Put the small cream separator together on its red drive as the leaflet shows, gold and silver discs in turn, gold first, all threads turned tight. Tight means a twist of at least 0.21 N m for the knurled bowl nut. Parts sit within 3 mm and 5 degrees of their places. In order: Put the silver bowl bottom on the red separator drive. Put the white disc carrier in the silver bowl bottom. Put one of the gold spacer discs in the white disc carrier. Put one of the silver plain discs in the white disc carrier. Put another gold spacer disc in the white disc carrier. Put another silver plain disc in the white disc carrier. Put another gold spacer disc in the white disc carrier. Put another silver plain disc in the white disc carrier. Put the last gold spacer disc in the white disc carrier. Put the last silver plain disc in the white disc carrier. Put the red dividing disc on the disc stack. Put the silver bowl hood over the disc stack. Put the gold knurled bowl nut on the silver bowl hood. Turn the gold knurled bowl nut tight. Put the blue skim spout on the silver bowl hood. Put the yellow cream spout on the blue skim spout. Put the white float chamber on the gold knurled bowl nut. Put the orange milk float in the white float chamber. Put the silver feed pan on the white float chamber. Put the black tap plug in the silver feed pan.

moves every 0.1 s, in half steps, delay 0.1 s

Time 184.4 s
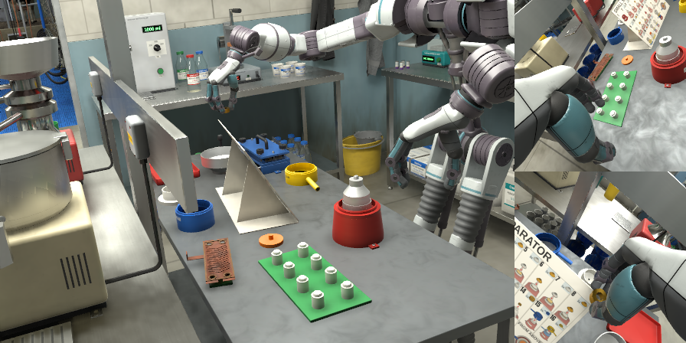C520 R464599713499600500414500449021t521534653i534574655m509576654e552565819 L580601507500600500590500456069t521487653i534398655m509397655e709534522

R569514415498462499500
R569514415500462500500
R569514415500462500500
R570516413499462497500
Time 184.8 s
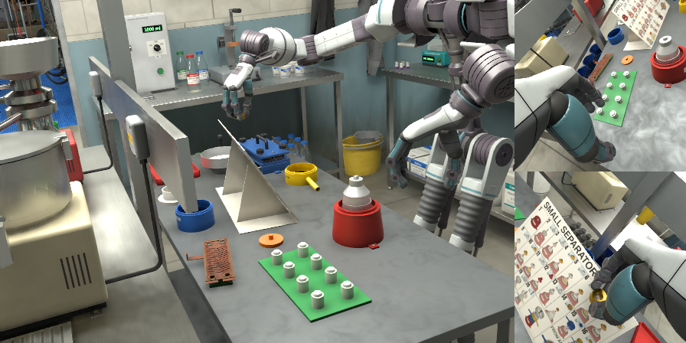C520 R479602696499600500432499427021t522534653i534574655m509576654e549569814 L580601507500600500590500456069t521487653i534398655m509397655e709534522

R567516414499464497500
R567514414498464499500
R569514415498462499500
R569514415498462499500
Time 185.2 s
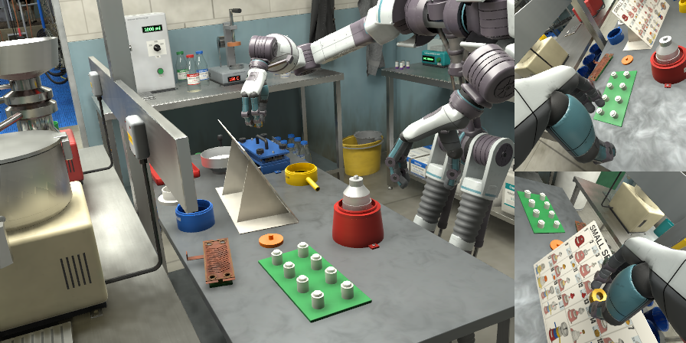C520 R493605677499600500454500411021t522534653i534574655m509576654e543577804 L580601507500600500590500456069t521487653i534398655m509397655e709534522

R569514415500462500500e471528436
R569512415500464500500
R569512415498464499500
R569516415499462497500
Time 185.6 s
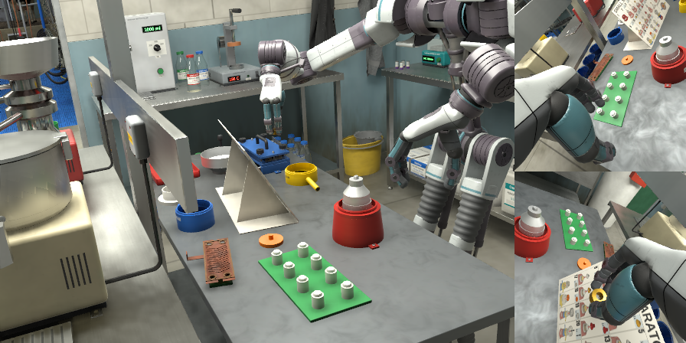C520 R508608659499600500479499402021t522534653i534574655m509576654e537584791 L580601507500600500590500456069t521487653i534398655m509397655e709534522

R567514414500462500500
R567514414500464500500
R569514415498464499500
R569514415498462499500t501513497i498491497
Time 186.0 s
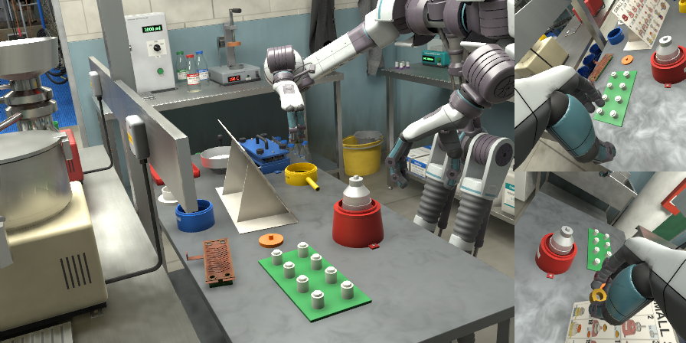C520 R522611641499600500507500400021t522534653i534574655m509576654e532590774 L580601507500600500590500456069t521487653i534398655m509397655e709534522

R569514415500462500500
R569514415500464500500
R569512415498464499500
R569514415498462499500
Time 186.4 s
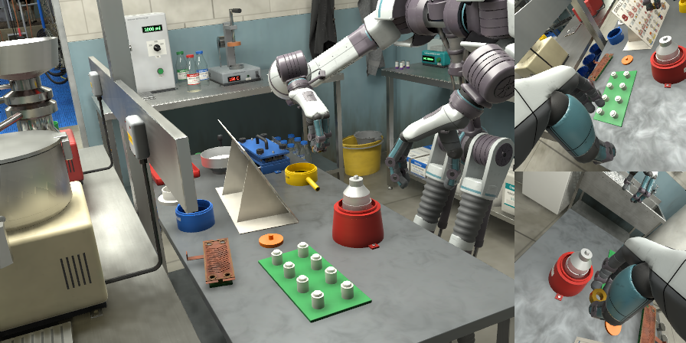C520 R537614623500600499533499406021t522534653i534574655m509576654e529595753 L580601507500600500590500456069t521487653i534398655m509397655e709534522

R567514414500464500500
R565514417500464500500
R563512422500466500500
R550508438498474499500
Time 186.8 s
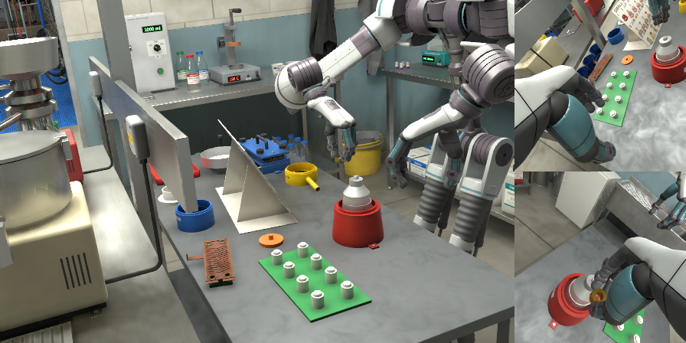C520 R551618605500600499558499418021t522534653i534574655m509576654e528597731 L580601507500600500590500456069t521487653i534398655m509397655e709534522

R534506459498482499500
R517504482
R505500496500498500500
hold
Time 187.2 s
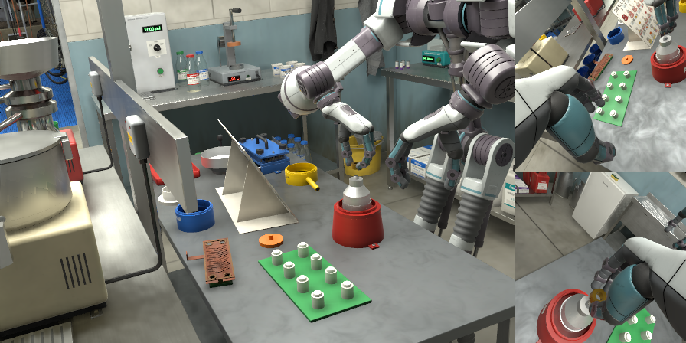C520 R559619595501600499569499427021t522534653i534574655m509576654e529598718 L580601507500600500590500456069t521487653i534398655m509397655e709534522

hold
R499512502
R497524505
R499526506
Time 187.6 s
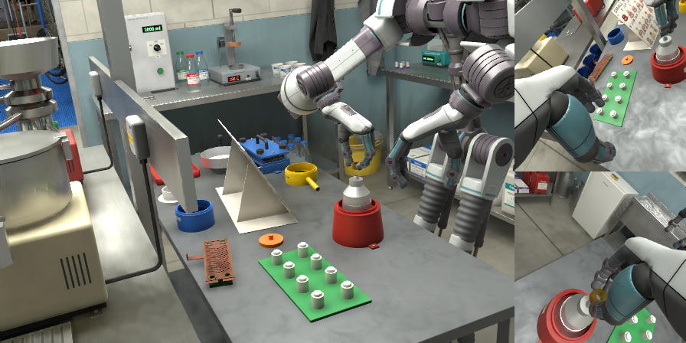C520 R559620595501600499569499427021t522534653i534574655m509576654e530598719 L580601507500600500590500456069t521487653i534398655m509397655e709534522

R498520504
R499516502
R500516500500506500500e500504509
R500510500500540500500
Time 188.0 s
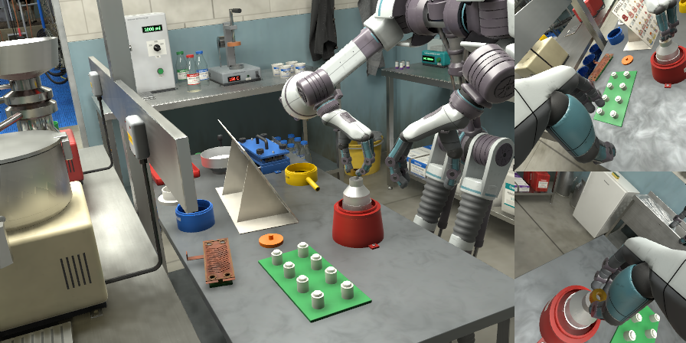C520 R559625596501600499569499427021t522534653i534574655m509576654e531600720 L580601507500600500590500456069t521487653i534398655m509397655e709534522

R500504500500574500500
R502502501500592500500
R500502500499596502500
R501502498499598502500e545556502
